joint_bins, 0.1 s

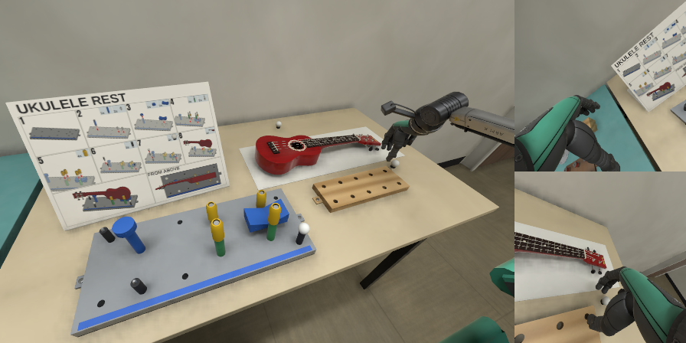R joints 84 89 -85 84 -114 52 -137, 491 -623 84, -1 1 -100, 78 -62 -1, 47, tips 15 16 124, 24 78 125, 7 78 125, -10 40 66, -21 39 60. L joints 4 90 35 109 89 -85 19, 448 419 325, 0 -1 -100, -100 0 0, 96, tips 15 12 123, 21 -106 124, 4 -106 125, -13 -107 122, -28 -104 102. Torso joints 239. Base. Head -20 36. Camera 139 -30 474, 68 -28 -68, -34 -94 4

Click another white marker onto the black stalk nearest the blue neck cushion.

125 123 128 109 138 121 114 125 128 128 128 128 128 128 128 128 128 128 128 128 128 128 128 128 128 128 128 128 128 128 255 128 128 128 128 128 128 128 128 128 128 128 128 128 128 128 128 128 128 128 128 128
